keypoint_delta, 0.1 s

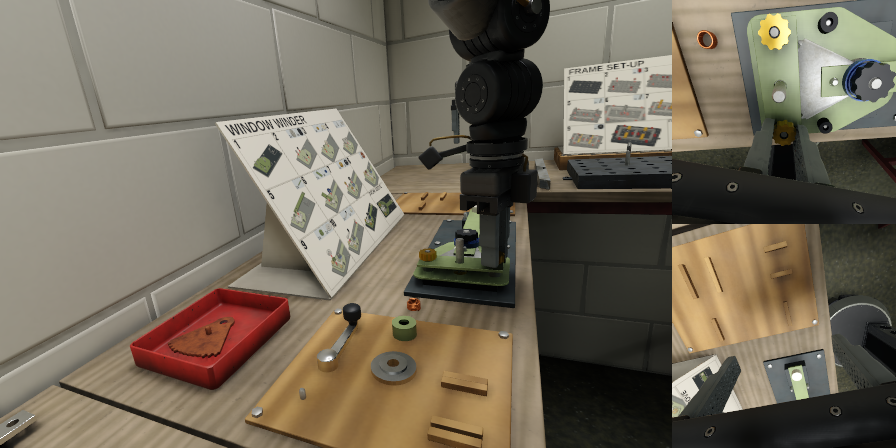R 316 93 850, 0 100 0, 91 0 -42, 100. L 194 210 476, 0 100 0, 67 0 74, 22. Base. Camera 1126, -3 29 96, 99 11 0

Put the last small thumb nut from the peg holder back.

R500500500 L500500500510500512490500489 B500500500
